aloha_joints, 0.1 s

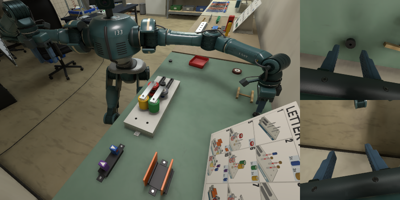R joints 118 69 -79 127 -57 112 -114, 289 -265 241, 0 1 -100, -1 100 1, 62. L joints 92 81 -90 50 -98 83 -143, 378 743 69, 7 18 -98, -93 38 0, 44. Torso joints 287. Base. Camera 844 310 542, -71 -10 -70, -10 99 -5
[1.602, 1.418, -1.565, 0.870, -1.708, 1.444, -2.499, 0.40, 2.062, 1.197, -1.378, 2.223, -0.994, 1.948, -1.991, 0.56, 0.287, 0.000, 0.000, 0.000]

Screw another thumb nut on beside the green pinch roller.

[1.599, 1.380, -1.573, 0.786, -1.707, 1.419, -2.509, 0.40, 2.067, 1.195, -1.377, 2.220, -0.991, 1.951, -1.991, 0.56, 0.286, 0.000, 0.000, 0.000]
